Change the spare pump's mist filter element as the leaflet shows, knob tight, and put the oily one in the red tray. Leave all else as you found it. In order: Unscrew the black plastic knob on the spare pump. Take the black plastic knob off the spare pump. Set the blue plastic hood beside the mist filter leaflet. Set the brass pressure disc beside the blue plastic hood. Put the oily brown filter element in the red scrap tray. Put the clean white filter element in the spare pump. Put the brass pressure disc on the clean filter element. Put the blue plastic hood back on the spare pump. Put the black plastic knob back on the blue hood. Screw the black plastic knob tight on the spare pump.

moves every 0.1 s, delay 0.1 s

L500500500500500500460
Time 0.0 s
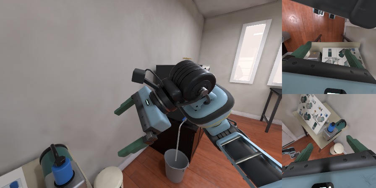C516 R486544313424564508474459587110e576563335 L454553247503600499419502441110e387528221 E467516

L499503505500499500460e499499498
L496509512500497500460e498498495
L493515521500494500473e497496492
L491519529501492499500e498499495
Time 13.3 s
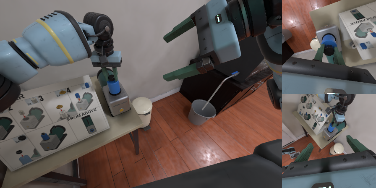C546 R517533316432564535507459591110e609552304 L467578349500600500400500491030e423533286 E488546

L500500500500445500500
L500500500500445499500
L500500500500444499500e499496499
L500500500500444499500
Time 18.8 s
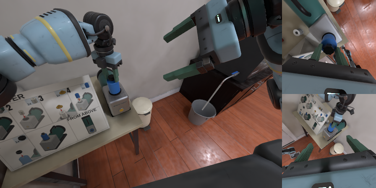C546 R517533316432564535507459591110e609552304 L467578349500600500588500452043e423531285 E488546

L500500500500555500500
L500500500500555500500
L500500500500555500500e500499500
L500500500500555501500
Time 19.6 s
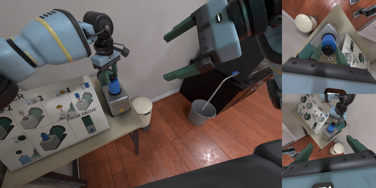C546 R517533316432564535507459591110e609552304 L467578349500600500434500425043e423532285 E488546

L500500500500555500500
L500500500500555501500
L500500500500554501500
L500500500500537500500
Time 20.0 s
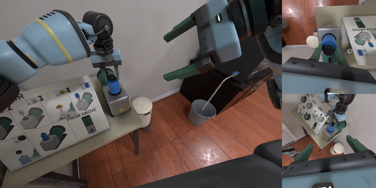C546 R517533316432564535507459591110e609552304 L467578349500600501401500487043e423533286 E488546

L500500500500515500500
hold
L500500500
L500500500500499500460
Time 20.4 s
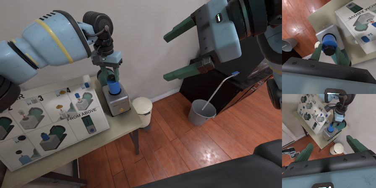C546 R517533316432564535507459591110e609552304 L467578349500600501402500521043e423533286 E488546

L500500500500499500460
L500500500500500500460
L501500500500500500490
L501500500500499500490
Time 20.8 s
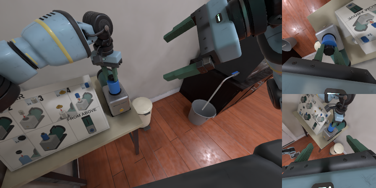C546 R517533316432564535507459591110e609552304 L467578349500600501402500520031e423533286 E488546

L501500500500481500490
L501500500500459500500
L501500500500448499500
L501500500500445499500e500494499
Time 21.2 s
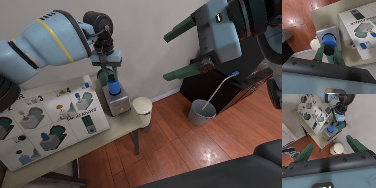C546 R517533316432564535507459591110e609552304 L467578349500600500400500490030e423533286 E488546

L500500500500444499500
L500500500500444499500
L500500500500445499500
L499500499500445499500
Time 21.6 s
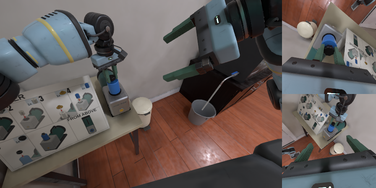C546 R517534316432564535507459591110e609552304 L467578349499600500449500414030e423532286 E488546

L499500499501444499500
L499500499501444499500
L499500498501445499500
L499500498501445500500
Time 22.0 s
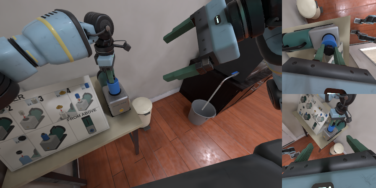C546 R517534316432564535507459591110e609552304 L467578349500600500530500405030e423531285 E488546

L499500498500444500500
L499500497500444500500
L499500497500445500500
L499500496500445500500
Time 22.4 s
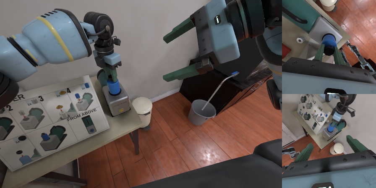C546 R517534316432564535507459591110e609552304 L467578350500600500586500449030e424531285 E488546

L500500496500444500500
L500500496500444500500
L501500496500445500500
L501500496500445500500
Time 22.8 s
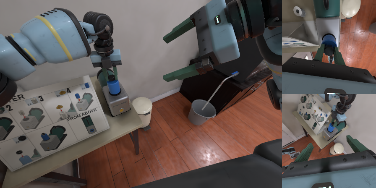C546 R517534316432564535507459591110e609552304 L467578350500600500595500530030e424530285 E488546

L501500496500445500500
L501500497500445499500e498494499
L502500497500445499500
L502500497501445500500
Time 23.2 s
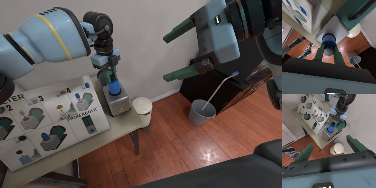C546 R517534316432564535507459591110e609552304 L466578349500600500532500595030e424528285 E488546

L502500497501445500500
L502500498501446499500
L502500498501464499500
L502500499500486500500
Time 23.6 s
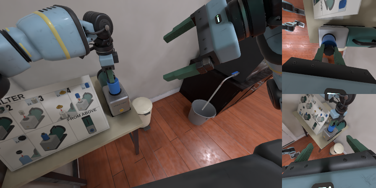C546 R517533316432564535507459591110e609552304 L466578349500600500455500589030e424527285 E488546

L502500499500497500500
hold
hold
L500500500500500500500
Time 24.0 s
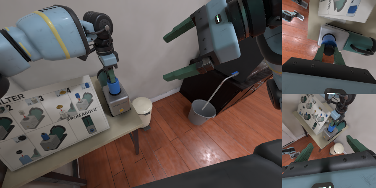C546 R517533316432564535507459591110e609552304 L466578349500600500449500586030e424527285 E488546

hold
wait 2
L501500500500500500513
hold
L500500500
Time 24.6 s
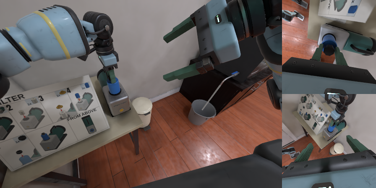C546 R517533316432564535507459591110e609552304 L467578349500600500449500586043e424527285 E488546

hold
hold
L500500500500515500500
L501500499500537500500
L501500499500550500500
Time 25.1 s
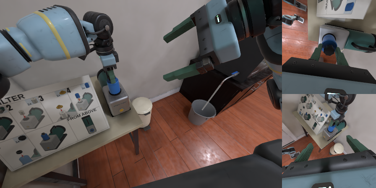C546 R517533316432564535507459591110e609552304 L467578349500600500464500593043e424527285 E488546

L500500500500554500500
L500500500500555500500
L500500500500555500500
L500500500500555500500
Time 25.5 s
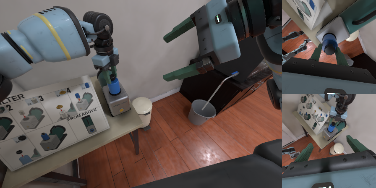C546 R517533316432564535507459591110e609552304 L467578349500600500543500590043e423528285 E488546

L500500500500555500500
L500500500500555500500
L500500500500556500500
L500500501500556500500
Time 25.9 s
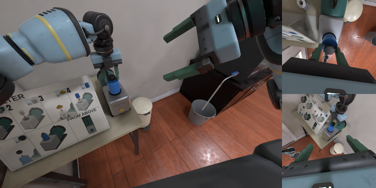C546 R517533316432564535507459591110e609552304 L467578349500600500598500519043e423530285 E488546

L500500500500555500500
L501500500500555500500
L500500500501555501500
L500500500501555501500
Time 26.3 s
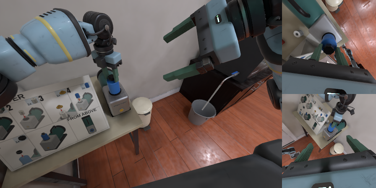C546 R517533316432564535507459591110e609552304 L467578349500600500580500440043e423531285 E488546

L500500500500556500500
L500500500499556500500
L500500500500555500500
L501500500500555500500e500499500
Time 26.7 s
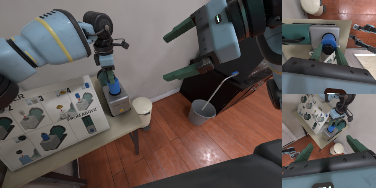C546 R517533316432564535507459591110e609552304 L467578349500600500519500402043e423532286 E488546

L500500500500555501500
L500500500500555501500
L500500500500556500500
L500500500499556500500
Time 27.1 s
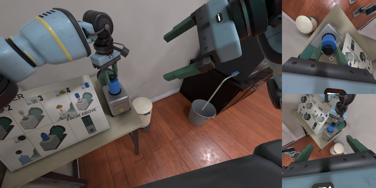C546 R517533316431564535507459591110e609552304 L467577349500600500440500420043e423532285 E488546

L500500500500555501500
L500500500500555500500
L500500500500555500500
L500500500500543501500
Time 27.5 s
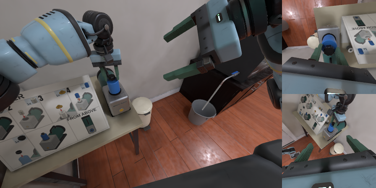C546 R517533316431564535507459591110e609552304 L467577349501600500400501492043e423533286 E488546

L500500500500521501500
hold
hold
L500500500500500500460
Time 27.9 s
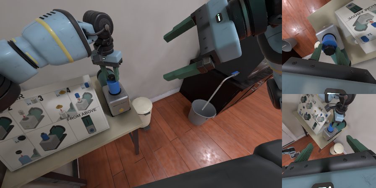C546 R517533316432564535507459591110e609552304 L467577349500600500402500521043e423533286 E488546

L500500500500500500460
L500500500500500500461
hold
L501500500500496500500
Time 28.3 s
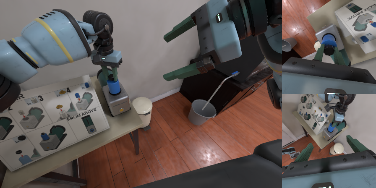C546 R517533316432564535507459591110e609552304 L467577349500600500402500521030e423533286 E488546

L501500500500476499500
L501500500500456499500
L501500500500447499500
L501500500500445499500e500495499
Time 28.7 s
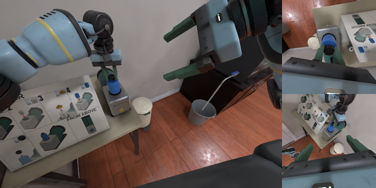C546 R517533316432564535507459591110e609552304 L467577349500600500403500476030e423533286 E488546

L500500500500444499500
L500500500501444499500
L500500500501445499500
L500500499501445499500
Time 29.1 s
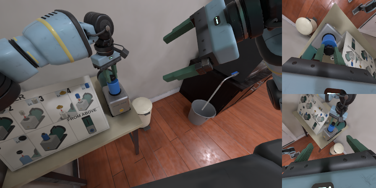C546 R517534316432564535507459591110e609552304 L467578349500600500462499408030e423532286 E488546

L499500499501444500500
L499500499501444500500
L499500498501444500500
L499500498501445500500
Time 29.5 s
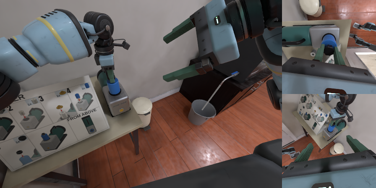C546 R517534316432564535507459591110e609552304 L467578349500600500544500410030e424532285 E488546

L499500498501445500500
L499500497500445500500
L499500497500444500500
L500500497500444500500
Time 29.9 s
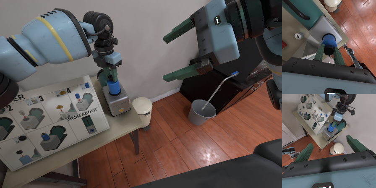C546 R517534316432564535507459591110e609552304 L467578350500600500596500472030e423531285 E488546

L500500496500445500500
L500500496500445500500
L501500496500445499500e498494499
L501500496500445499500
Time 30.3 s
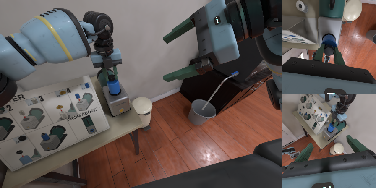C546 R517534316432564535507459591110e610552303 L466578350500600500590500544030e423530285 E488546

L501500497500445499500
L502500497500445499500
L502500497500445499500
L502500497500445499500
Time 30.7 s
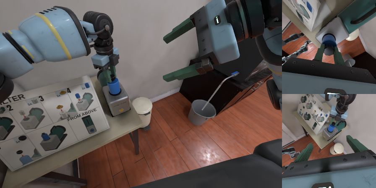C546 R517534316432564535507459591110e610552304 L466578349500600500518500598030e424528285 E488546

L502500498501445499500
L502500498501449499500
L502500498501468500500
L502500499500489500500
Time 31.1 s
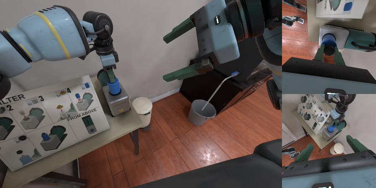C546 R517534316432564535507459591110e610552304 L466578349500600500451500587030e424527285 E488546

hold
hold
L500500500500500500500
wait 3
L501500500500500500513
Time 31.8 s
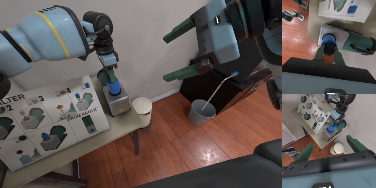C546 R517534316432564535507459591110e610552304 L466578349500600500449500586030e424527285 E488546

hold
hold
hold
L499500500500502500500
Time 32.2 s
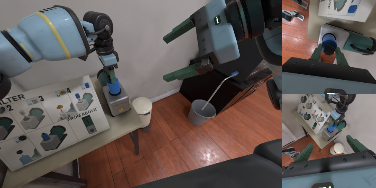C546 R517534316432564535507459591110e609552304 L467578349500600500449500586043e424527285 E488546

L500500500500520500500
L501500499500541500500
L501500499500552500500
L501500500500555500500
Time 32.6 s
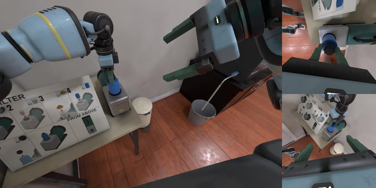C546 R517534316432564535507459591110e609552304 L467578349500600500487500599043e424528285 E488546

L500500500500556500500
L500500500500555500500
L500500500500555500500
L500500500500556500500
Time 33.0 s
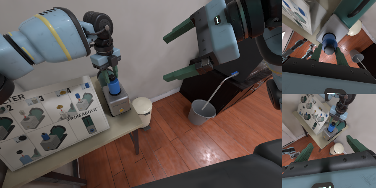C546 R517534316432564535507459591110e609552304 L467578349500600500565500576043e423529285 E488546

L500500500500556500500
L500500500500555500500
L500500500500555500500
L500500500501555500500
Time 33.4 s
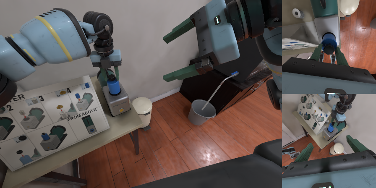C546 R517534316432564535507459591110e609552304 L467578349500600500600500502043e423531285 E488546

L500500500501555501500
L500500500500555501500
L501500500499556500500
L500500500500556500500
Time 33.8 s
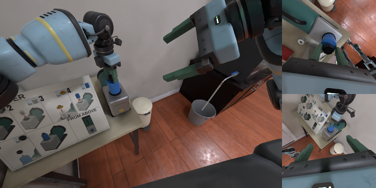C546 R517534316432564535507459591110e609552304 L467578349500600500560500420043e423532286 E488546

L500500500500555500500
L500500500500555500500
L500500500500555501500
L500500500500555501500
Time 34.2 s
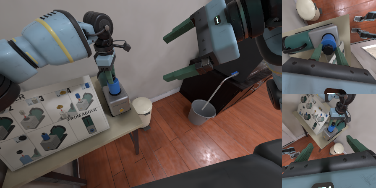C546 R517534316432564535507459591110e609552304 L467578349500600500492500400043e423533286 E488546

L500500500500556500500
L500500500500556500500e500497500
L499500500500555501500
L500500500500555501500
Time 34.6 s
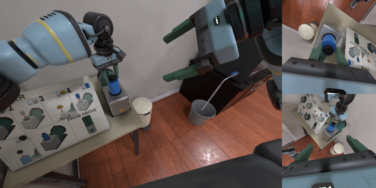C546 R517534316432564535507459591110e610553304 L467578349500600501420500440043e423533286 E488546

L500501500499556500500
L500500501499554500500
L500500500500536500500
L500500500500514500500
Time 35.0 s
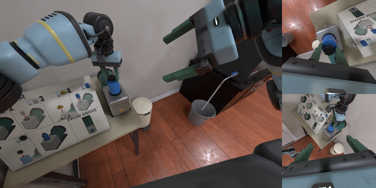C546 R517534316432564535507459591110e610553304 L467578349500600500401500514043e423534286 E488546

L500500500
L500500500500500500500
L500500500500500500460
L500500500500500500460
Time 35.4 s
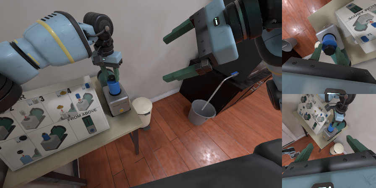C546 R517534316432564535507459591110e610553304 L467578349500600500402500520042e423534286 E488546

L500500500500500500460
L501500500500500500490
L501500500500498500490
L501500500500481500490
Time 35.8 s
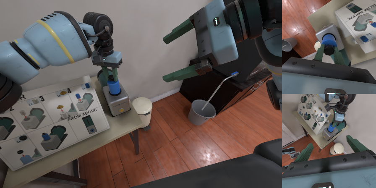C546 R517534316432564535507459591110e610553304 L467578349500600500402500519030e423534286 E488546

L501500500500459500500
L501500500500448500500
L501500500500445500500
L500500500500445500500
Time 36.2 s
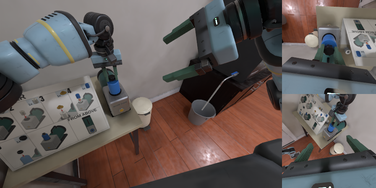C546 R517534316432564535507459591110e610553304 L467578349500600500408500460030e423534286 E488546

L500500500500445500500
L500500499501444500500
L500500499501444500500
L500500499500444499500
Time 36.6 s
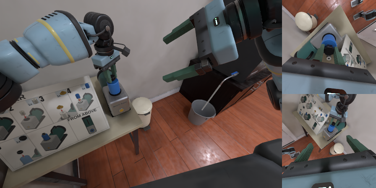C546 R517534316432564535507459591110e610553304 L467578349500600500478500402030e423533286 E488546

L499500499500445499500
L499500498501445500500
L499500498501445500500
L500500498501444500500e497496498
